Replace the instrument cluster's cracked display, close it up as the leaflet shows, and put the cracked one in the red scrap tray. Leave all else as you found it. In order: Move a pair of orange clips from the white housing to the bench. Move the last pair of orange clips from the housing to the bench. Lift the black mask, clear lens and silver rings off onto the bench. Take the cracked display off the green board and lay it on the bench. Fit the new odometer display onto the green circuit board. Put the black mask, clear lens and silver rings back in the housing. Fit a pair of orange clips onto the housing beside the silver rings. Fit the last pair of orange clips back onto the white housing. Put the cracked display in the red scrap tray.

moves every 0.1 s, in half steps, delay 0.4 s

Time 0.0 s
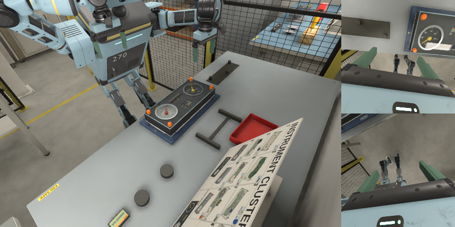C544 R430588439500600500425500433110e357533417 L531612461500600500425501434110e546585532

hold
B504500502
B516501507
B531503514
B545505519
B554506523
B557506525
B554506524
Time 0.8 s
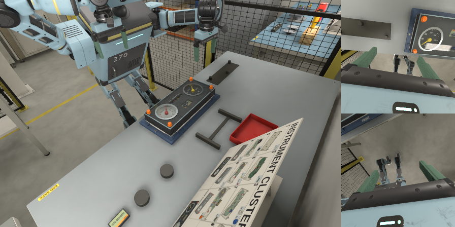C544 R439588435501600499427500431110e363533411 L539611459501600500427501432110e550585531

B547505520
B536504516
B521502510
hold
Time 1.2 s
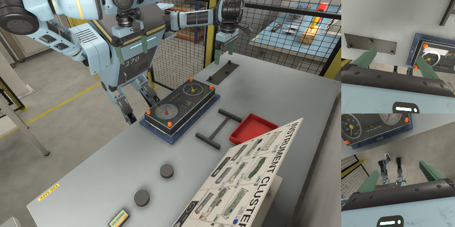C544 R464588421500600500432500426110e390533393 L563612452500600500432500427110e568585525

hold
hold
hold
hold
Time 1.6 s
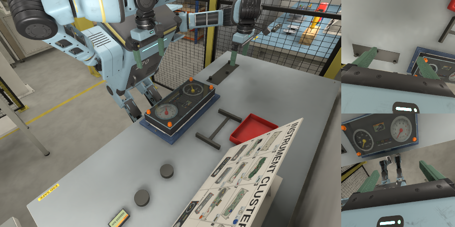C544 R474589416500600500434500425110e403533385 L571612451500600501434500425110e576585523

hold
hold
hold
hold
